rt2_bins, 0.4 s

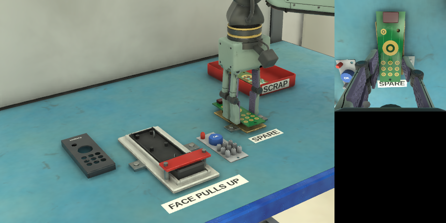R 692 28 912, 0 0 -100, -12 -99 0, 41. Camera 65 623 1319, 75 -50 -43, -57 -82 -5

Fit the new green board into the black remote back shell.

0 128 128 130 128 128 128 177
